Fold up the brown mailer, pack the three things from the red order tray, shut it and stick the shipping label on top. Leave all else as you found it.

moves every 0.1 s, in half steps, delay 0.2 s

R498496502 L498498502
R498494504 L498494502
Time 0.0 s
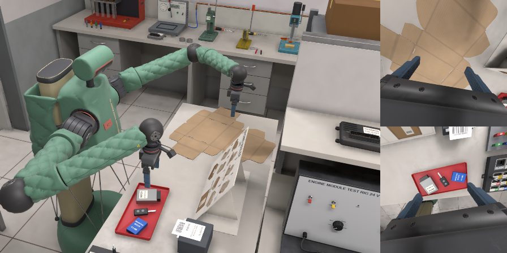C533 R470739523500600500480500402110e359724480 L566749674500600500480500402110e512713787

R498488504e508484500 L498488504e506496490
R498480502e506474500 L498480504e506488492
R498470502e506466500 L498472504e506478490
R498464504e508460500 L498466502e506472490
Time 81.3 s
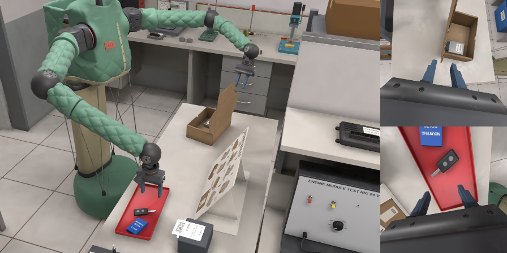C533 R466778537500600500406500534067e357672583 L578739724471582451414500550034e538683866

R459502401500524500500e552532506
R463502407498522500500e556532508
R476500445498514500500e548528506
R491496484
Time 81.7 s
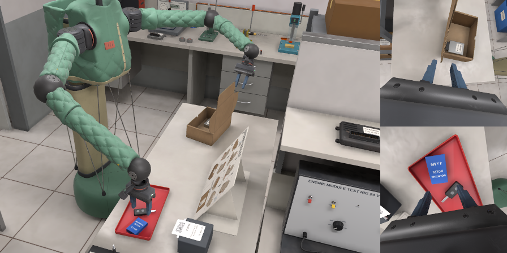C533 R458779515500600501414500550063e360676584 L578739724471582451414500550034e538682866

hold
hold
hold
R500496502
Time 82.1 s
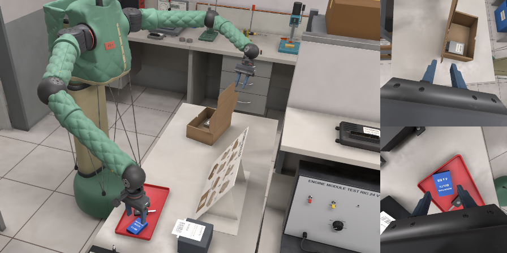C533 R455780507500600500417500556063e362678584 L578739724471582451414500550034e538683866

R500496502 L502500502
L502500504
hold
L500498506
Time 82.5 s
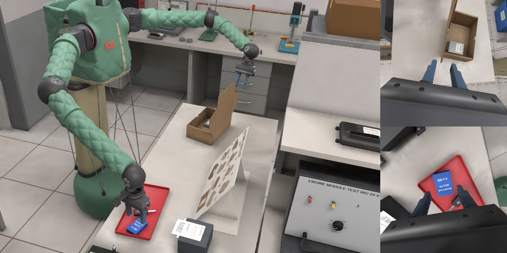C533 R455780507500600500417500556063e363678584 L578740724471582451414500550034e538683866

hold
hold
R498530504500502500500
R498562504
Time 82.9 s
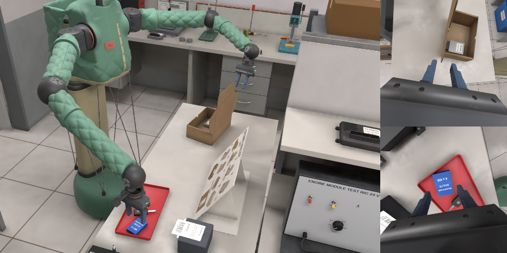C533 R455780507500600500417500556063e363678584 L578740725471582451414500550034e538683866

R498566504
R500544502
R498520504
hold
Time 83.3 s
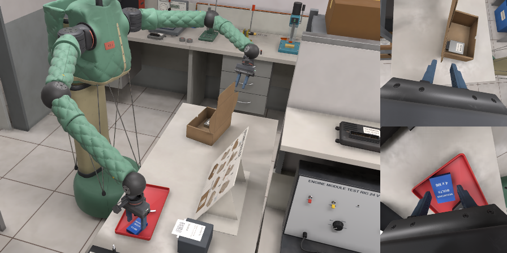C533 R455790507500600501417500556063e366684584 L578740725471582451414500550034e538683866

R496492504
R498494504498500500483
hold
hold
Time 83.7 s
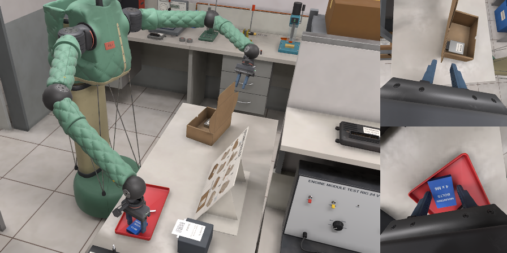C533 R455793507500600500417500556063e366686585 L578740725471582451414500550034e538683867

hold
R498494502
R498476502e528504503
R498458504500502500495e520490503
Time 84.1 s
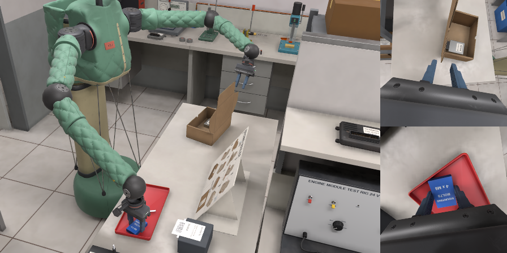C533 R455793507500600500417500556049e366686585 L578740725471582451414500550034e538683866

R498446504e518486501
R498450504500500500500
R500466504
R500486504
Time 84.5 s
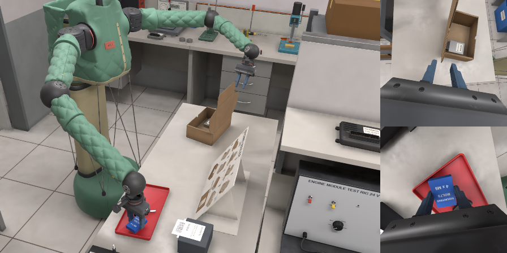C533 R455787507500600500418500557049e364681584 L578740724471582451414500550034e538683866

hold
hold
hold
hold
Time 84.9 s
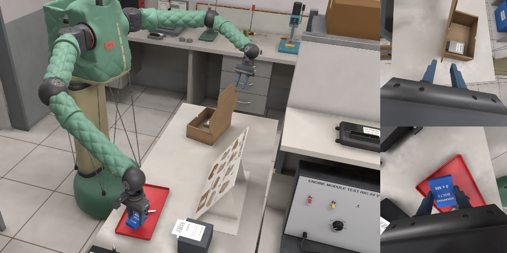C533 R455784507500600500418500557049e363680584 L578740725471582451414500550034e538683866

R500492506
R500490508 L498496506
hold
hold
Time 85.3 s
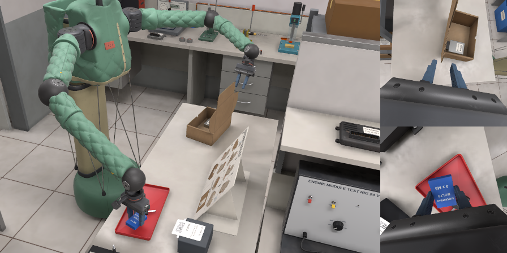C533 R455784507500600500418500557049e363680584 L578740725471582451414500550034e538683866

hold
R515492545500488500504
R529488589500478500500e500486500
R534482607500474500500e502480498 L498496504
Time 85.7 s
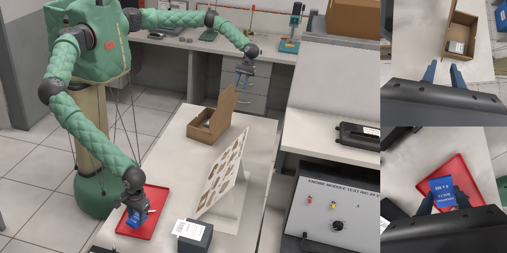C533 R455783509500600500417500556049e363679584 L578740725471582451414500550034e538683867

R536482607500474500500
R536486607500474500500
R536486607502474500500e520494501
R535488605502474500500e526494501
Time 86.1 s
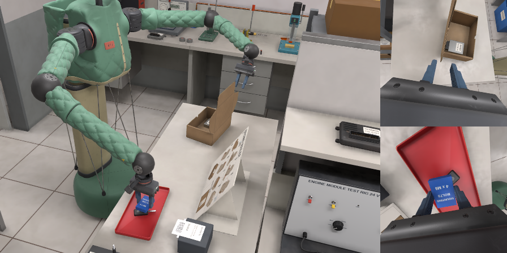C533 R463781531500600499408501539049e357674583 L578740725471582451414500550034e538683867

R537488605500472500500e528490503
R535486605500472500500e530492503
R536484609500474500500e534492503
R535484605500474500500e538496503
